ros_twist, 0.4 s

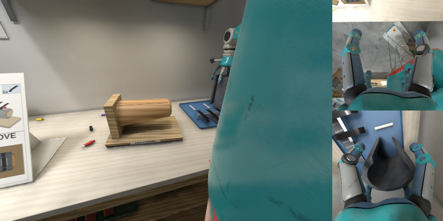R 179 -836 1033, 1 -5 -100, -21 -98 4, 118, tips 0 -66 123, 65 0 124, 0 65 124, -65 0 124. L 351 -49 1260, 0 0 -100, 0 -100 0, 126, tips 0 73 123, 73 0 123, 0 -73 123, -73 0 123. Base. Head -59 27. Camera 122 -79 1177, 45 -77 -45, -86 -51 0

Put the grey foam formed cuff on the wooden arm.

right_twist: {linear: {x: 0.000, y: 0.000, z: 0.000}, angular: {x: 0.00, y: 0.00, z: 0.00}}
right_gripper: {position: 0.095}
right_thumb: {thumb_x: 0.000, thumb_y: 0.032, thumb_z: 0.002}
right_index: {index_x: -0.022, index_y: 0.000, index_z: 0.000}
right_middle: {middle_x: 0.000, middle_y: -0.022, middle_z: 0.000}
right_ring: {ring_x: 0.022, ring_y: 0.000, ring_z: 0.000}
left_twist: {linear: {x: 0.000, y: 0.000, z: 0.000}, angular: {x: 0.00, y: 0.00, z: 0.00}}
left_gripper: {position: 0.126}
left_thumb: {thumb_x: 0.000, thumb_y: 0.000, thumb_z: 0.000}
left_index: {index_x: 0.000, index_y: 0.000, index_z: 0.000}
left_middle: {middle_x: 0.000, middle_y: 0.000, middle_z: 0.000}
left_ring: {ring_x: 0.000, ring_y: 0.000, ring_z: 0.000}
cmd_vel: {linear: {x: 0.000, y: 0.000}, angular: {z: 0.000}}
head: {pan: 0.00, tilt: 0.00}
